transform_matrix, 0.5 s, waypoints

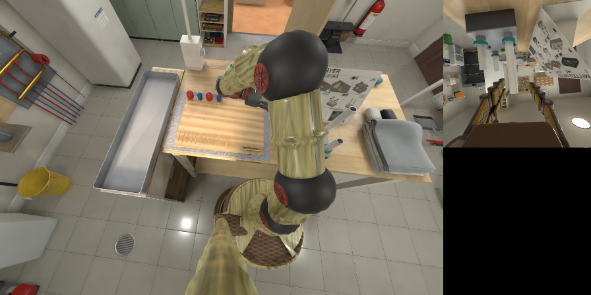R 498 -60 247, -7 -97 -23, 99 -9 6, 57. Base. Camera 35 197 796, 38 2 -92, 6 -100 0
matrix: 0.083 0.994 -0.070 0.498 0.229 -0.088 -0.970 -0.060 -0.970 0.064 -0.235 0.247; gripper: 0.057
base: 0.000 0.000 0.000

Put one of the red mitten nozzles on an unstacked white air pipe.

matrix: 0.388 0.920 -0.053 0.572 0.636 -0.309 -0.707 0.086 -0.667 0.241 -0.705 0.214
